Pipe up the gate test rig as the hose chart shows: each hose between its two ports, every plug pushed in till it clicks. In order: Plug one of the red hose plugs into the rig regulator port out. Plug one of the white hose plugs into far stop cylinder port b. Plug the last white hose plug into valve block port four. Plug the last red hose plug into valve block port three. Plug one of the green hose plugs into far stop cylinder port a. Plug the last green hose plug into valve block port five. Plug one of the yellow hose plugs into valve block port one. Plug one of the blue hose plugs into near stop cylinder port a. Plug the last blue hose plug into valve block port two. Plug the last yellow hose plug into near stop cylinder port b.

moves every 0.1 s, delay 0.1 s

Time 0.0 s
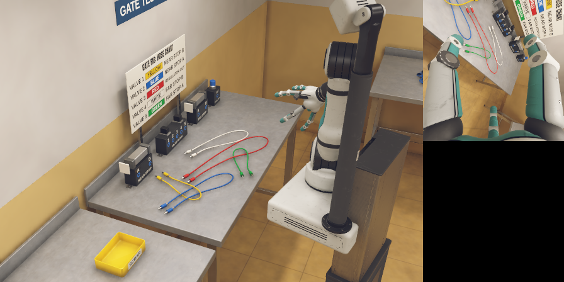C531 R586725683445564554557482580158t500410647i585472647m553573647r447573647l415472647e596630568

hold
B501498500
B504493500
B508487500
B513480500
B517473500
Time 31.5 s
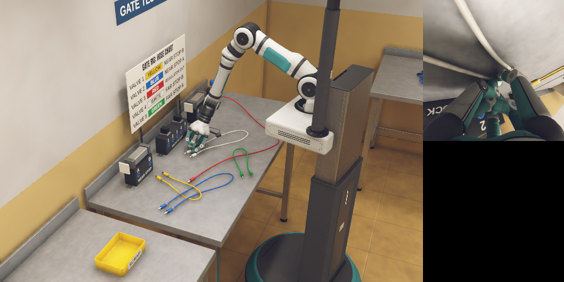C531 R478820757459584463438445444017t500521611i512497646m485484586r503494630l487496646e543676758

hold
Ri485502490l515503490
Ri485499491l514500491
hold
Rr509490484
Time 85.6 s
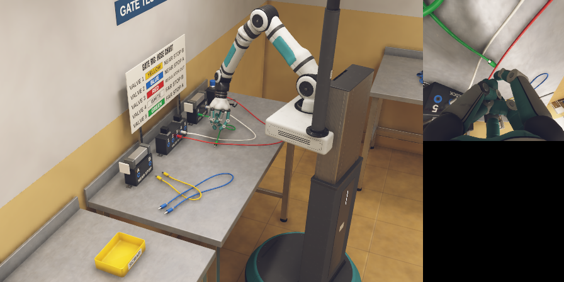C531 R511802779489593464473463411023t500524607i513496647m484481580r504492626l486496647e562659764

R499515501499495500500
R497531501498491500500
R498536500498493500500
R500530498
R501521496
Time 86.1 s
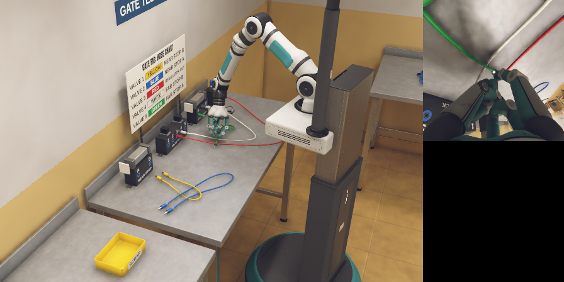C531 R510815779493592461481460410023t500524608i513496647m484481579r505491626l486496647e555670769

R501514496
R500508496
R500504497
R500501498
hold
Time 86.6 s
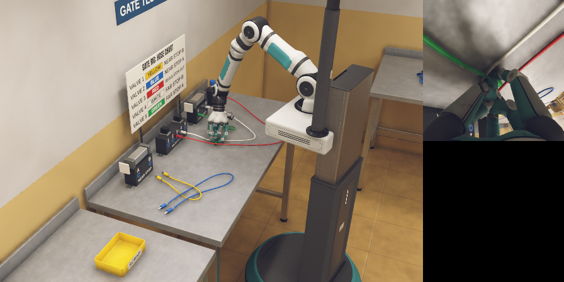C531 R510820777492592462481461410023t500524608i513496646m484481579r505491626l487496646e553673770

Rl499499500
Rl498499500
Ri490503497l509503497
Ri482506488l518506488
Ri483505488l518505488
Ri485503489l517503489
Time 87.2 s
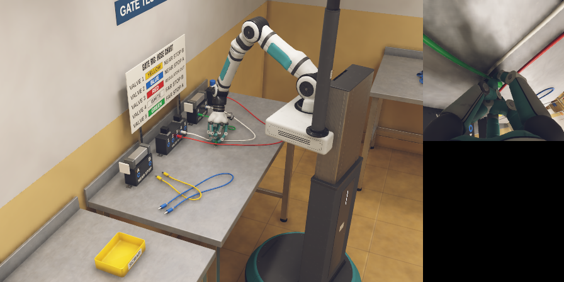C531 R510820777492592462481461410023t500525607i510499645m484481579r504491626l490499645e553673770

Ri486500491l516500491
hold
hold
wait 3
R503492506499502500500
R505485511498505501500
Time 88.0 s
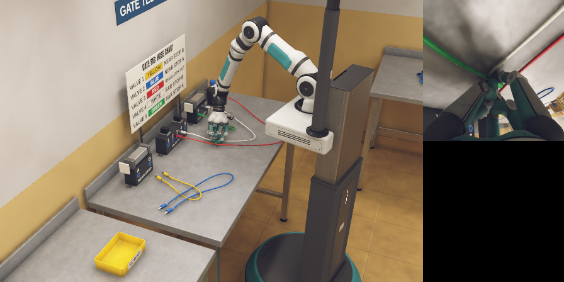C531 R510819778492592461480460410023t500524608i510499645m484481579r505491626l491499645e554673770

R506484516495509502500
R507488517492513502500
R507493518492514503500
R507497517493513503500
R506499513494510503500
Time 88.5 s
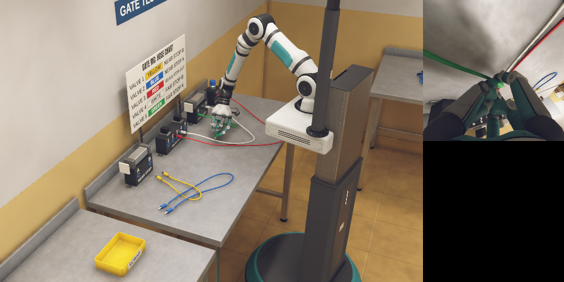C531 R513814787479586454464449422023t500525607i511499645m484481579r504491626l491499645e561672777

R504499508496508502500
R500498503498509501500
R496496499499511500500
R493495497500514500500
R491494496500517500500
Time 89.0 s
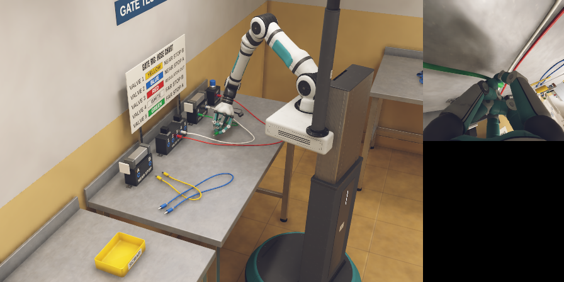C531 R511813789468584456450446433023t500525607i510499645m484481579r504491626l491499645e564671778

R491495495500519500500
R491494495500519500500
R491494495500519500500
R490494496501518501500
R490495496501518500500
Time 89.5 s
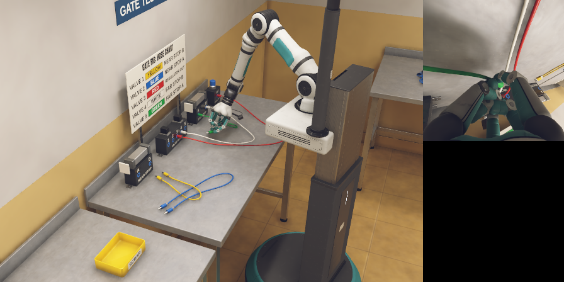C531 R505810787455584470430446454023t500524608i510499645m484481579r505491626l491499645e563665774

R490495496500519500500
R490495496500519500500
R489495496500519501500
R489495497500519501500
R489496497500518500500
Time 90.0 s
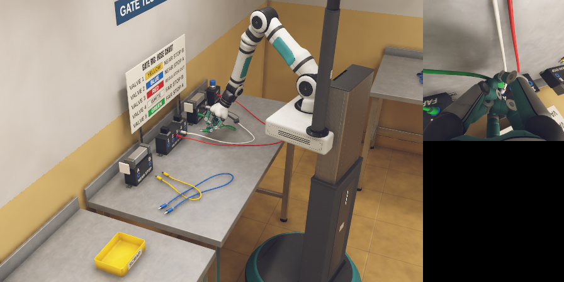C531 R498808786447584487418446481023t500525607i510499645m484481579r504491626l491499645e561661767

R489497497500518500500
R489498498500519500500
R489500499500519500500
R489501501500519500500
R490503502500519500500
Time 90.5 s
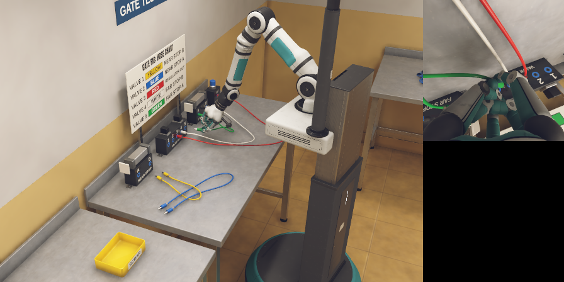C531 R493808785446584504416446507023t500525607i510499645m484481579r504491626l491499645e558660761

R490504503501519501500
R491504504501518501500
R491503504500516500500
R489502505500511500500
R487501507
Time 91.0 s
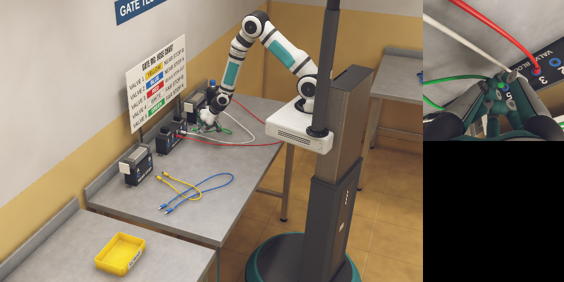C531 R487810787450584521422446532023t500524608i510499645m484481579r505491625l491499645e552663756

R492500505
R498499502
hold
hold
R498499502498504497500
R495499504497506494500
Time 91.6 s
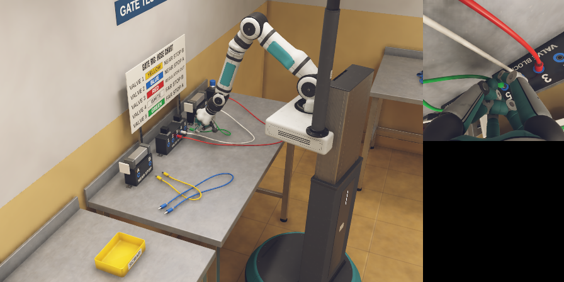C531 R484811789450584522423446533023t500525607i510499645m484481579r505491626l491499645e550664755

R494499503498504495500
R496499502
R497498502
R497498502
R497498502
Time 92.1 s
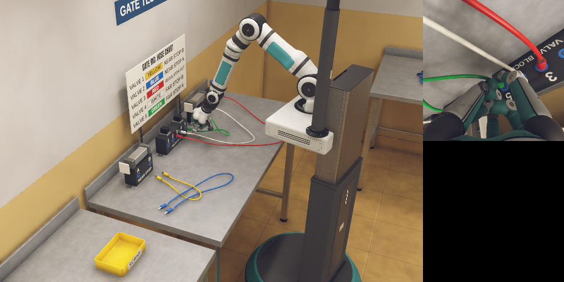C531 R481811790457587522422452539023t500525607i510499645m484481579r504491626l491499645e549665755

R497498502
R497497502
R496496503
R494496503501500502500
R494496504502500504500
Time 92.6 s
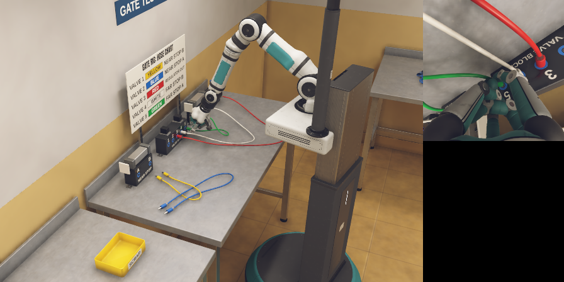C531 R479810791457588522422452539023t500525607i511496645m484481579r504491626l491497645e549666755

R493496504503500507500
R494497503503500508500
R492496504504500509500
R491496505504501508500
R490496505502501506500l515507490
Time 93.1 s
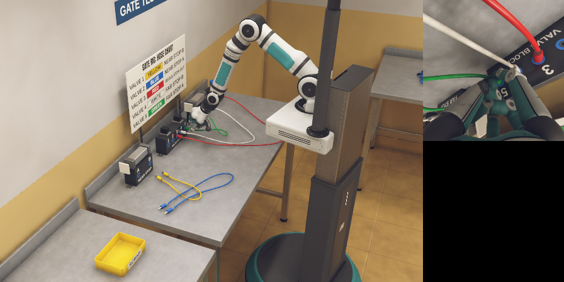C531 R477809792448581526428442537024t500524608i510491646m484481579r505491625l491493645e548667755

R488496506i485510490l515509490
R486495507i486510490l515508490
R485495507
R485495507
R484496508
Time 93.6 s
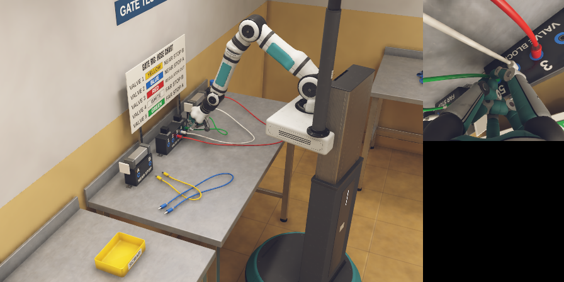C531 R475808793447580527429440537023t500525607i510488645m484481579r504491626l491489646e548667755

R485496507
hold
hold
R493500503
R500502500
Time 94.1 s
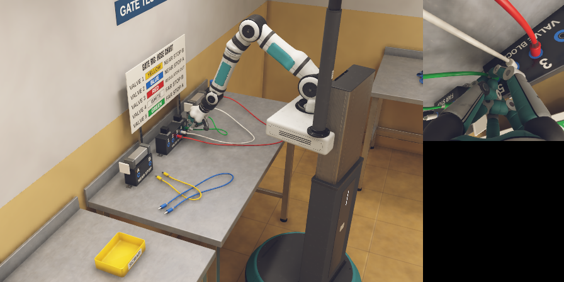C531 R474808793447581527428441537023t500525607i510485645m484481579r504491626l491486646e548667755

R506504498
R510504496
R508503497l515505491
Ri486502492l515500492
Ri486499492l514497492
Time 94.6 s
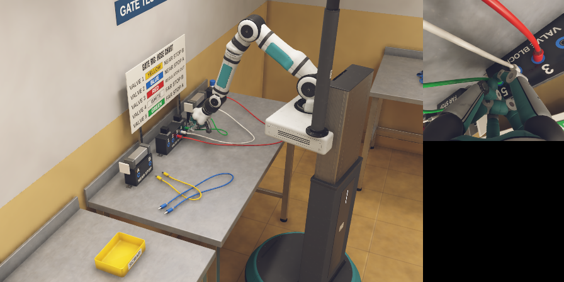C531 R477810792445579528430439537024t500524607i510498645m484481579r505491625l491499644e548667755

hold
Ri504499500l497498499
Ri509498500l491498500
Ri509498500l491498500
Ri506498500l491498500
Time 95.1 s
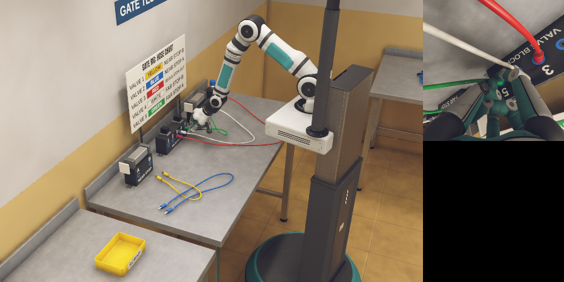C531 R478810792445579528430439537024t500525608i517496644m484481579r505491625l485497644e548667755

Ri499499501l499499501
Ri497500502l503499502
Ri496500502l505500502
Rl504500501
hold
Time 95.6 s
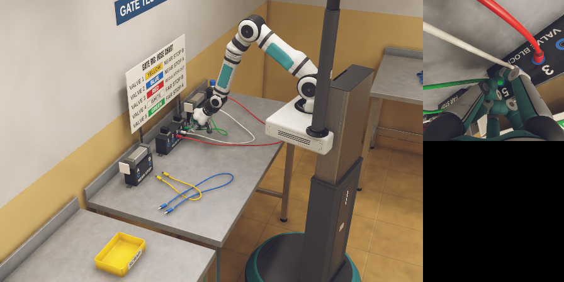C531 R478810792445579528430439537024t500525607i515496646m484481579r504491626l485496646e548667755

hold
R506487496
R510476489
R507473474500501500500
R500478459500503499500
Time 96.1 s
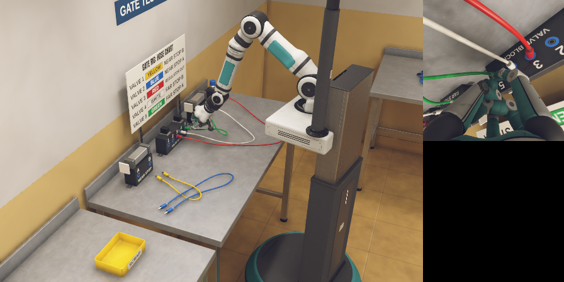C531 R480804788445579528430438537024t500525608i514496646m484481579r505491625l487496646e551662753

R493486451500505498500
R489494449499506498500
R487498449499506499500
R486498449499506499500
R486498449499505499500
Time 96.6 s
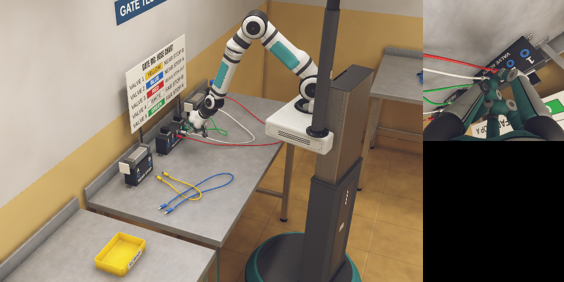C531 R474799759451581533433441544024t500525607i514496646m484481579r504491626l487496646e548656731

R487499449499505499500
R487499449499506499500
R487498449499506499500
R487498449499506499500
R487499449499506499500
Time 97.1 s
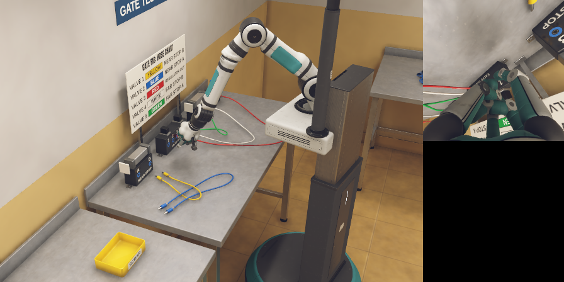C531 R466799734455582536436442551024t500525607i514496646m484481579r504491626l487496646e546658717

R486499449499506499500
R487499450498505499500
R487501453498505499500
R489504458499505499500
R493508470
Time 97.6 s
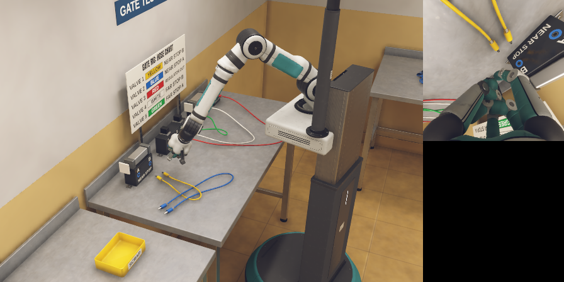C531 R459799707461583539440445558024t500525607i514496646m484481579r504491625l487496646e543665702

R497510483499502500500
R499507494
hold
hold
hold
hold
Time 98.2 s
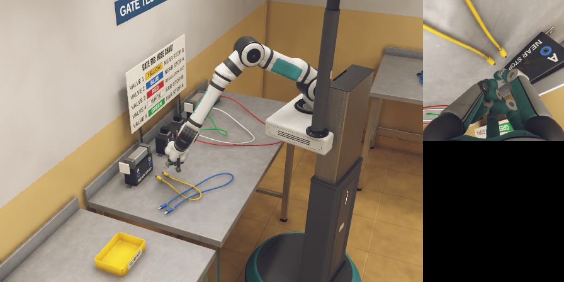C531 R457803700462584539441446560024t500525608i514496646m484481579r505491625l487496646e541670696

R501513501500499501500
R500526501
R500532501
R500528501
R500521502
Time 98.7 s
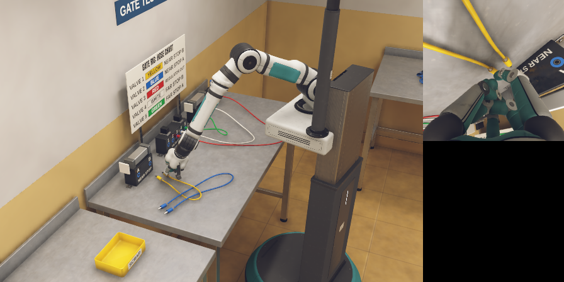C531 R456815701462584539441445560024t500525607i514496646m484481579r504491625l487496646e536679695

R499514503
R498507504
R499504504
hold
hold
